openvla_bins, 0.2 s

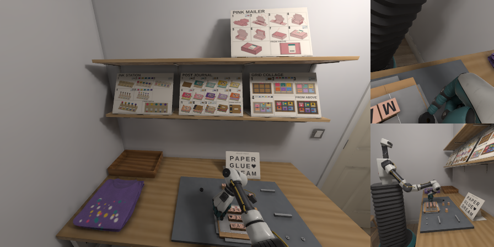R 191 491 653, -1 93 37, -86 18 -48, 10, tips 14 29 124, 15 65 125, 6 44 72, -10 41 64, -21 39 58. Base. Camera 757, 0 -93 -37

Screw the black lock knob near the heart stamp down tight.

128 128 129 128 186 150 0 128 129 127 128 128 128 128 128 127 128 128 127 128 129 127 128 128 128
